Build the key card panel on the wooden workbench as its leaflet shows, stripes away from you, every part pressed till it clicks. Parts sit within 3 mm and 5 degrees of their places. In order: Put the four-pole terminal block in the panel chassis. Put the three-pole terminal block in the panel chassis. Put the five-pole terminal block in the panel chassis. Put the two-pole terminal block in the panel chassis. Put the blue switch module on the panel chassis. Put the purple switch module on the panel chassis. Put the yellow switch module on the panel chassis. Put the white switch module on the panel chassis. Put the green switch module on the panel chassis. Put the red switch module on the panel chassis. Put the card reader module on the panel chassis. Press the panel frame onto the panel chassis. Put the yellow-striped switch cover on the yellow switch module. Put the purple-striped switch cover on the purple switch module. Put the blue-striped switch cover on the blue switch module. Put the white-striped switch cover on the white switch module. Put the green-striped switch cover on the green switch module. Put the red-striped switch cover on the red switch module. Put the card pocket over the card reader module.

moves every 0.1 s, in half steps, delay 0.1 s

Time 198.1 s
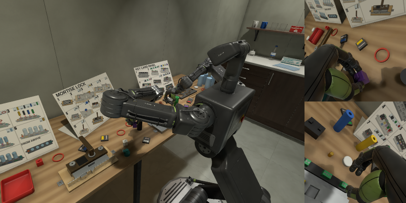C531 R543648509504600507428498570027t514526624i524568625m506568625r490540566l479539559e617585537 L489648441500600500599500511017t515469624i523437625m506437625r490457555l478458551e473582384

R529460584493500506500 L577504570500538500500e511494596
R528462580493498506500 L578504572500538500500e517496594
R525466573495498503500 L578504572502538500500e522498589
R520474557496500503500 L577506570502536500500e528500586
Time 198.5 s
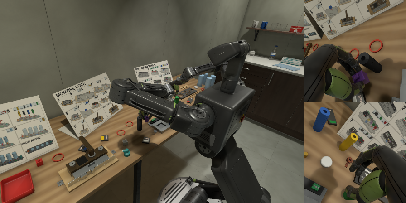C531 R549640527501600501428500569027t514526624i524568625m506568625r490540566l479539559e639585537 L507649457499600500598501482017t515469624i523437625m506437625r490457555l478458551e477581405

R514480540496500503500 L577508570502536498500e533502583
R509486525 L575508570500538498500
L573508569502538500500
L575510568502538500500
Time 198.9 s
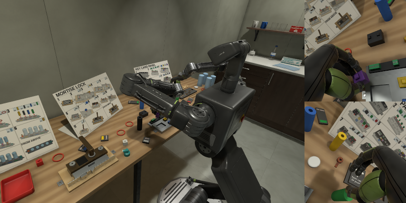C531 R551638533500600499428500569027t514526624i524568625m506568625r490540566l479539559e644586536 L524652474500600499589500455017t515469624i523437625m506437625r490457555l478458551e485582423

R499498496 L575512568502536500500
L570520563502534500500
L560530553502530500500
L540536537502520500500
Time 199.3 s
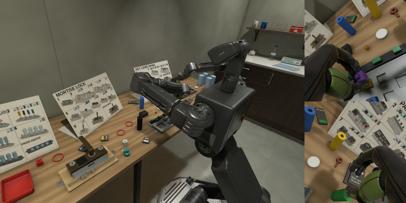C531 R551638533500600500428500569027t514526624i524568625m506568625r490540566l479539559e644586536 L539657488500600500574500433017t515469624i523437625m506437625r490457555l478458551e494587436

L517538515
L504530501502502498500
hold
L497500496
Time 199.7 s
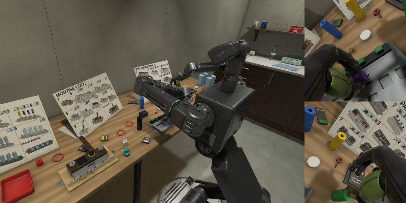C531 R551638533500600500428500569027t514526624i524568625m506568625r490540566l479539559e644586536 L542663490500600500572500430017t515469624i523437625m506437625r490457555l478458551e496591438

hold
hold
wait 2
L497498496
R497496496 L497498495
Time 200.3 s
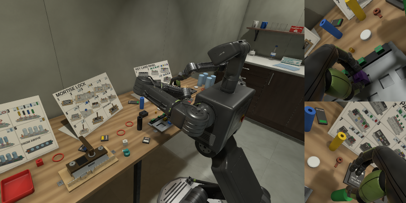C531 R551638533500600500428500569027t514526624i524568625m506568625r490540566l479539559e644586536 L541663490500600500572500430017t515469624i523437625m506437625r490457555l478458551e495591438

hold
hold
R502498498
L500500498
L500502498506502501500
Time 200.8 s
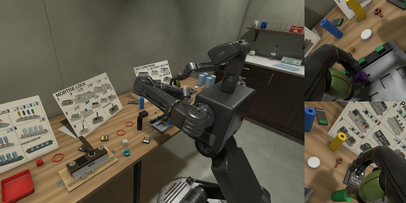C531 R551638533500600500428500569027t514526624i524568625m506568625r490540566l479539559e644586536 L541663490500600500572500430017t515469624i523437625m506437625r490457555l478458551e495591438

L500506498512502500500
L501508496
L501510496504500499500
L500510498
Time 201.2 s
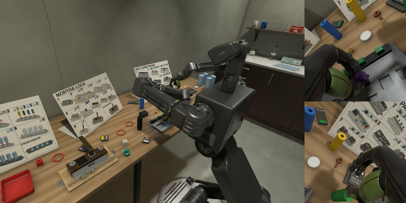C531 R551638533500600500428500569027t514526624i524568625m506568625r490540566l479539559e644586536 L541665490501600506571504430017t515469624i523437625m506437625r490457555l478458551e494593437

L500508498
L500508498
L501508496
L499510496
